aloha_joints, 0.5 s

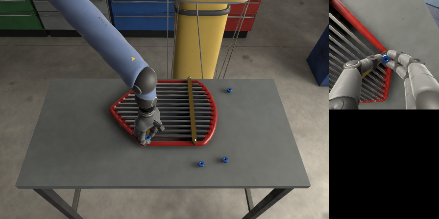R joints 93 41 -127 101 -55 -5 -165, 718 -293 929, 1 0 -100, 68 -73 1, 10, tips 0 -15 176, 15 17 177, -15 17 177. Torso joints 932. Base. Camera 1266 -232 1881, -59 1 -81, -1 100 1
[1.617, 0.711, -2.210, 1.762, -0.966, -0.088, -2.879, 0.07, 0.000, -0.015, 0.176, 0.015, 0.017, 0.177, -0.015, 0.017, 0.177, 0.932, 0.000, 0.000, 0.000]

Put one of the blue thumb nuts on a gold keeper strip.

[1.597, 0.713, -2.194, 1.751, -0.971, -0.094, -2.788, 0.00, 0.000, 0.010, 0.163, 0.015, -0.005, 0.167, -0.015, -0.004, 0.168, 0.932, 0.000, 0.000, 0.000]
